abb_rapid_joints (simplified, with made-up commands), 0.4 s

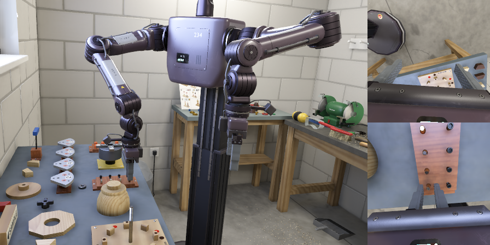R joints 80 16 -125 92 -52 -11 22, 389 -65 43, 0 0 -100, -59 -81 0, 21. L joints 120 68 -133 105 -73 6 66, 439 381 252, 0 0 -100, 84 54 0, 110. Torso joints 914. Base. Camera 1192 745 552, -79 -56 -25, -59 80 7
T_ROB_R: MoveAbsJ [79.8,15.8,-125.3,92.2,-52.4,-11.4,21.7], v10, fine, tool0;
T_ROB_R: g_MoveTo 21.1;
T_ROB_L: MoveAbsJ [120.2,68.4,-132.6,105.1,-73.4,6.2,66.4], v10, fine, tool0;
T_ROB_L: g_MoveTo 110.0;
Set_torso [914.2];
Set_base [0.0,0.0,0.0];

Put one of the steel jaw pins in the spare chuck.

T_ROB_R: MoveAbsJ [78.7,15.3,-125.7,90.7,-51.4,-11.6,20.8], v30, fine, tool0;
Set_base [0.1,0.0,0.0];
